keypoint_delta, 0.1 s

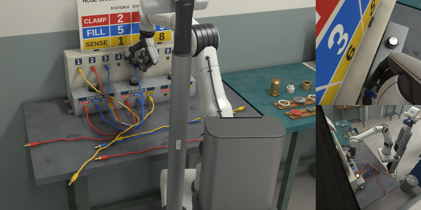R -105 755 1714, -68 73 10, 72 64 27, 8, tips 24 46 154, 25 88 157, 9 62 104, -14 58 91, -30 56 81. Base. Camera 926, 1 49 87, 100 -2 0

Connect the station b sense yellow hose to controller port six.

R500500500503502501497497499t500499500i500500500m500500501r500500502l501499503 B500500500
